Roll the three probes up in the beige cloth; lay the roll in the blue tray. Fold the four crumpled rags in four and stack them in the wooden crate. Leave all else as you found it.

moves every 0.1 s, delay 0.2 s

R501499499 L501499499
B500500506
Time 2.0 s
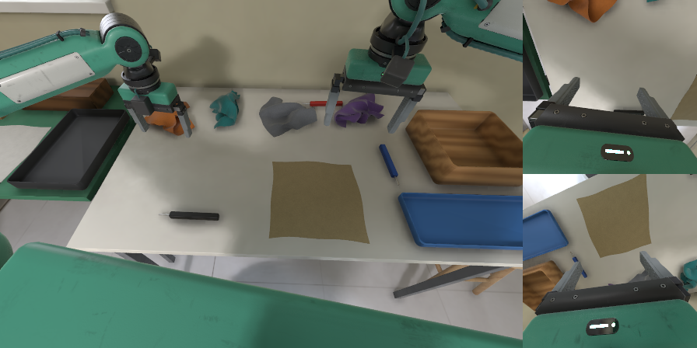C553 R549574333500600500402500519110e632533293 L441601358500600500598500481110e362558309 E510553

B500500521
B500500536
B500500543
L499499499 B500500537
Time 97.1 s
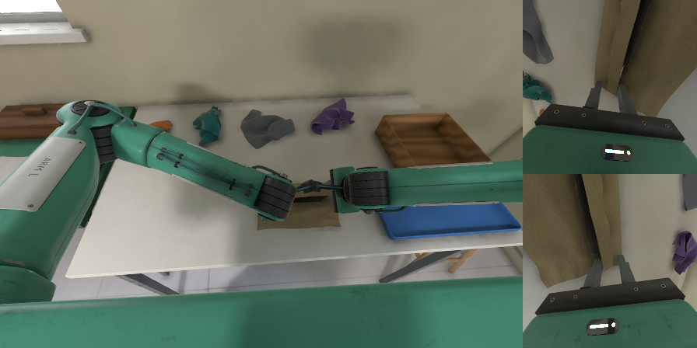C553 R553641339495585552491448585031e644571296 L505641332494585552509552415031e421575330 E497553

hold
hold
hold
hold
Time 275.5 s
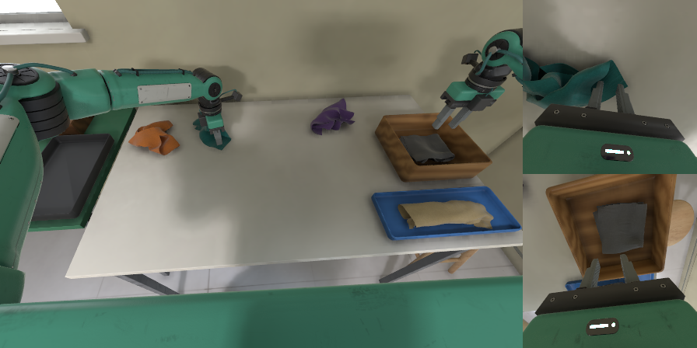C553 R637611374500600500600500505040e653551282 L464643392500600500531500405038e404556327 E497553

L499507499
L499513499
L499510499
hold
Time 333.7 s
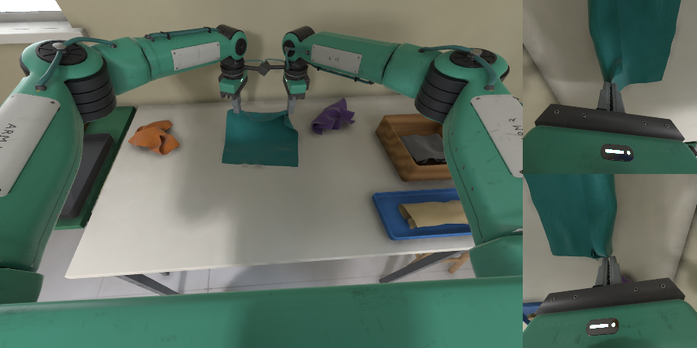C553 R528622408500600500488500599002e586555335 L483622406500600500468500405002e427550331 E497553

hold
R498500484499499500500 L499501486499503500500
R497503470497497500500 L497503473497506500500
R496504464496496500500e514498496 L496505467497507499500
R495505464496496500500 L497506469497507499500
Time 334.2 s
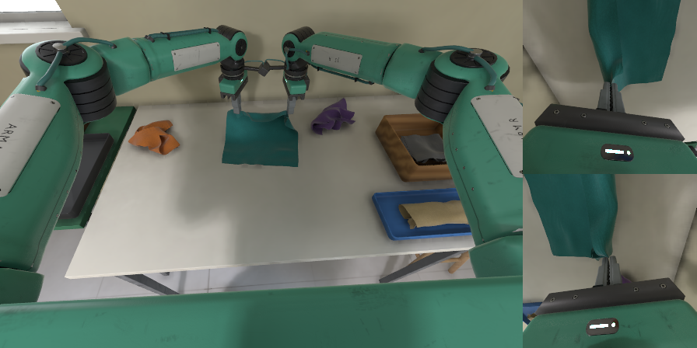C553 R527623404500600499487501599002e589555334 L482623402500600499465499406002e422550330 E497553

R495507466497496500500 L497508471496507499500
R496509468496496501500 L497510472496507499500
R497509471496496501500 L497510474496507499500e488504497
R497510473496496500500 L497510476496507499500e493504499
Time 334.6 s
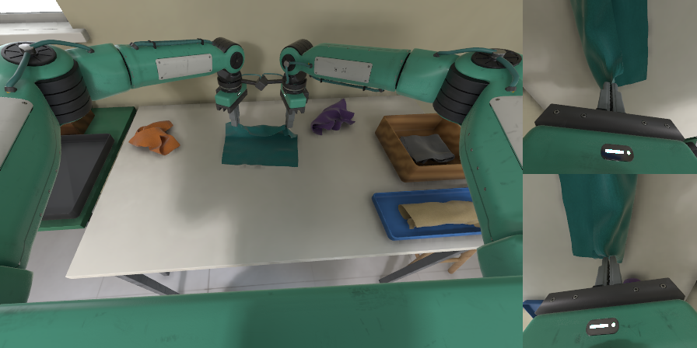C553 R525626390500600494481506598002e595555333 L481626390501600494455495411002e413551329 E497553

R497511475496496500500 L498511478496507499500
R497512478496495500500 L498513480497507500500
R498512481497495500500 L498512483497508500500
R498511484497496500500 L498512486497507499500
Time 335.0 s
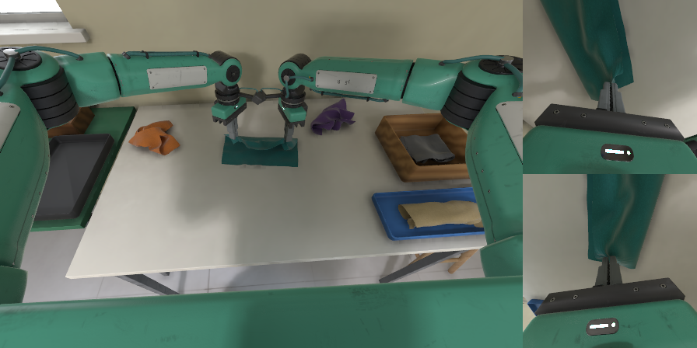C553 R524631379500599488475511596002e598557332 L480631380501599489446491416002e409552328 E497553

R499506490 L499507492497504499500
hold
L500499499
hold
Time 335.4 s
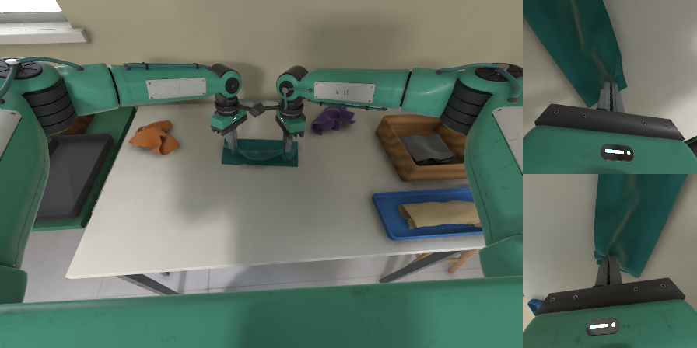C553 R523635374501599485470514594002e598559332 L479635376501599485440488421002e408555328 E497553

hold
hold
L500498498
R500498498
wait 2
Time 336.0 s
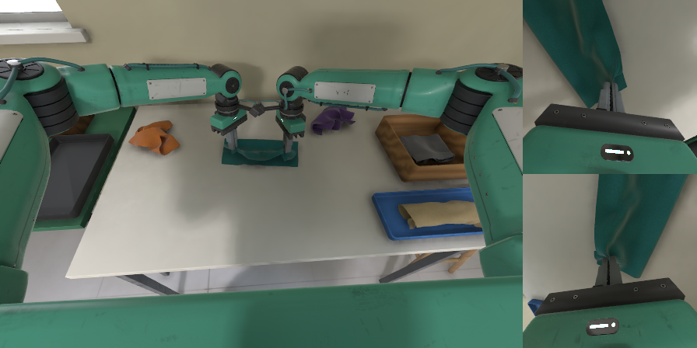C553 R523635374501599485470514594002e598559332 L479635376501599484440488421002e408555328 E497553

hold
R500503500502494501500 L500502500502502500500
R500508501503489501500 L499505501503505500500
R501510501504487501500 L499507501504505500500
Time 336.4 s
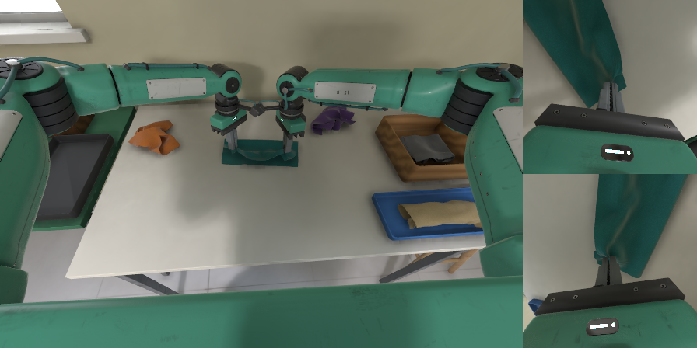C553 R523636374500599487465512593002e599559332 L479636376501599486438489422002e408555328 E497553

R500509501505486502500 L500507501504505500500
R500508501505486502500 L500510501505507500500
R500509501504487502500 L500513502506509499500e500504500
R499512500503492501500 L499516502504506499500
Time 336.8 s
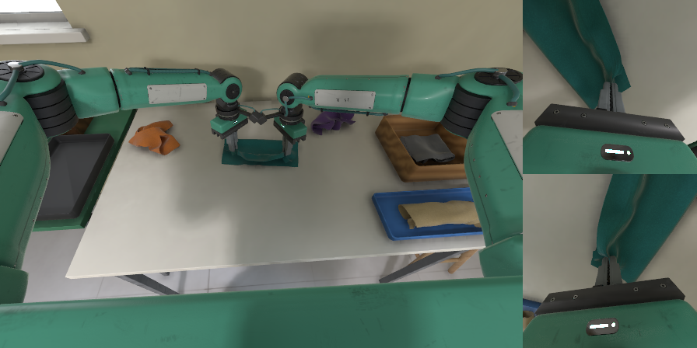C553 R524640375500600493447506585002e600561331 L479640377500600492431495428002e407556328 E497553

R500513499501497500512 L499515500502502500511
R501509497 L498510497
R504503495500500500527 L496503496500500500524
R505499493 L494499494
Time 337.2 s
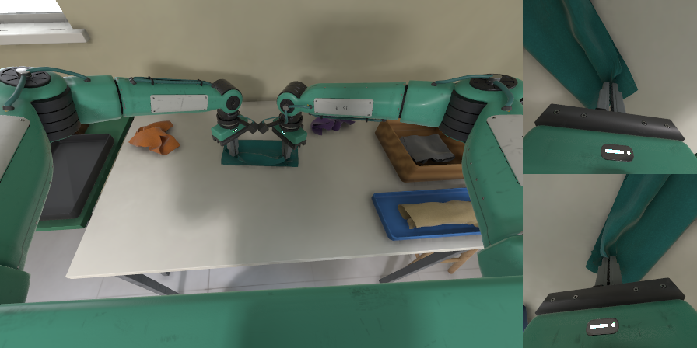C553 R524645375500600494443505582024e600564331 L479646377500600495428497430024e407558327 E497553

R506498492500501500515 L494499493500500500514
R506499493 L493499493
R506497493500500500500 L493498494
R504487494 L495487495
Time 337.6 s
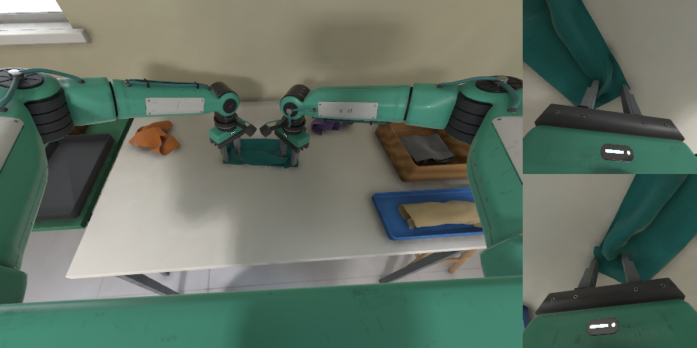C553 R526645372500600495444505582044e603564330 L476646375500600495428497430042e404558326 E497553

R503477496 L497478496
R502482497 L498481498
R500493498
hold
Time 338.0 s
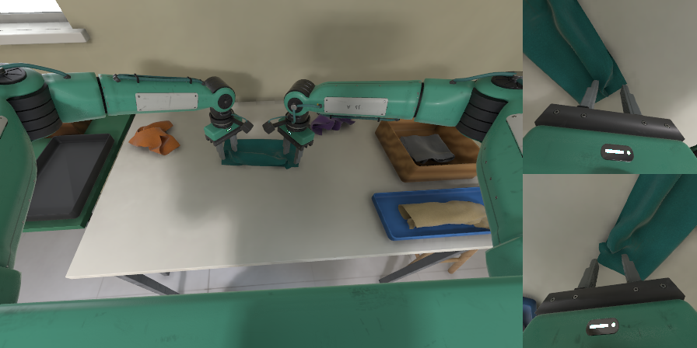C553 R528638371500600495443504582044e606560329 L475640374500600495428497430042e401555325 E497553

hold
R497496500501507500503 L493494500500499500500e498496499
R495494501501515499500e494494502 L486490502501498500500e492492496
R493493501501518499500e493494504 L482488503501498500500
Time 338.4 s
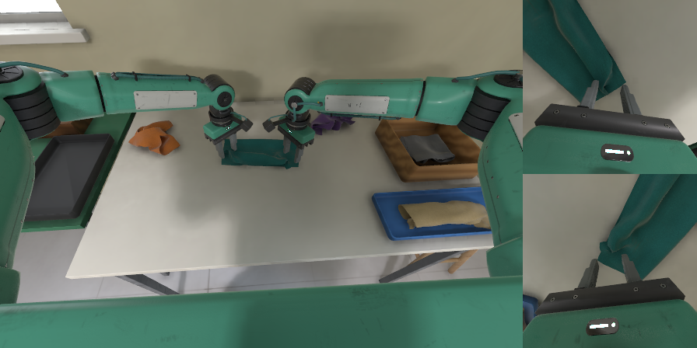C553 R527638371500600495446504584044e605560329 L474639374500600495429496430042e401554325 E497553

R493493501501519499503 L482489503501498500500
R494494502501519500500 L483488503501498500500
R494493502501518500500 L482487504501498500500
R494493501501518500500 L483488503501498500500
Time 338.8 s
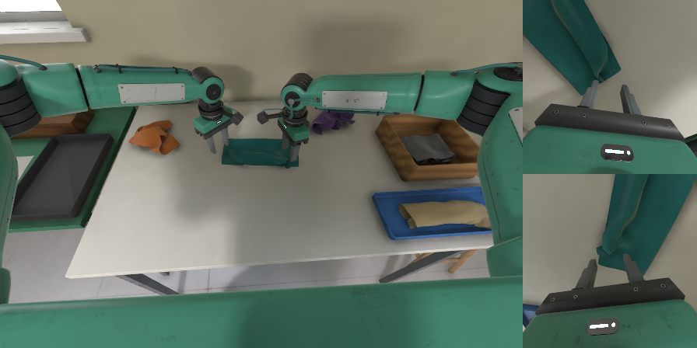C553 R525635372500600496472503596050e604557330 L467634376500600496431498428042e395551322 E497553

R493493501501518499504 L482489503501498500500
R493493502501518499500 L483489503501498500500
R494493502500518500500 L482488503501497500500
R495493502500518500500 L483488503501497500500e492494495
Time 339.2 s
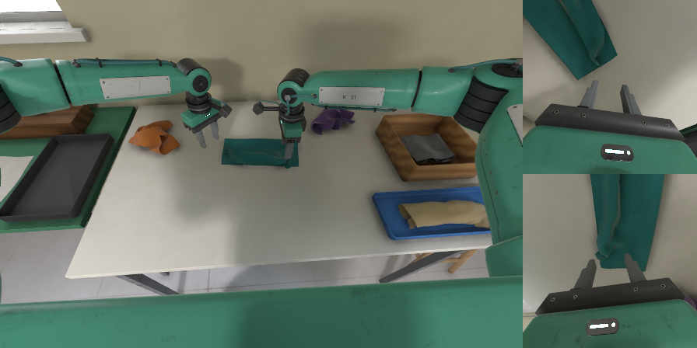C553 R522633373500600498498502600054e601556331 L459629378501600498433499426042e390549319 E497553

R494494501501518500504 L483488503501498501500e493493495
R494494501501518499500 L482490504501498501500e493496495
R494494501501518499500 L481492505501498500500e493497495
R493494502501519500500 L479493506501498500500e492500495
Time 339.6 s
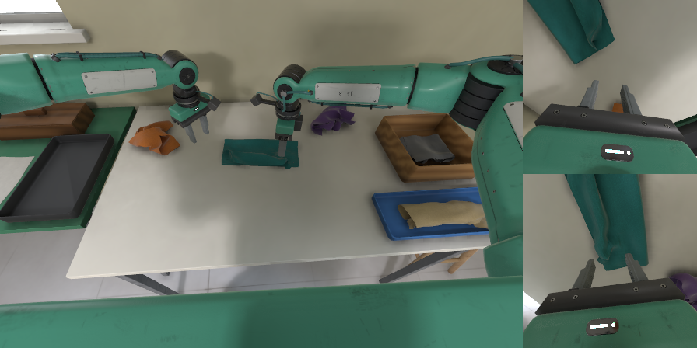C553 R519630374500600499528501596058e599555331 L450625380500600499436499423042e386546317 E497553

R493495501501519500503 L479495506e493503496
R493498501500518500500 L478498507500498500500e494503496
R492500502500518500500 L477499509e495501496
R491502502500519500500 L476499509500498500500
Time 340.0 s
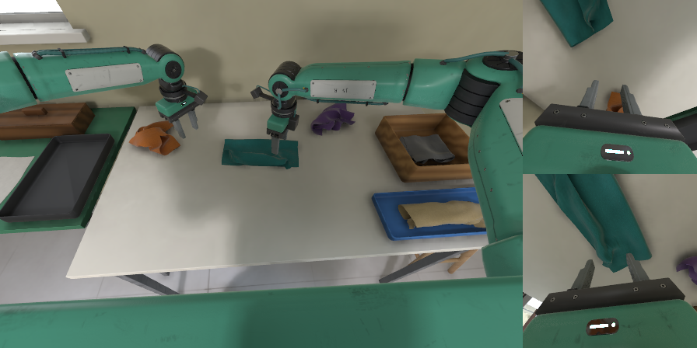C553 R516629375500600500553500585061e597554332 L441623384500600500438500421042e382546314 E497553

R491503502500519500500 L476498509
R491504502500519500500 L476499508500499500500
R491504502500519500500 L476499509500499500500
R491504502500519500500 L476499509500498500500
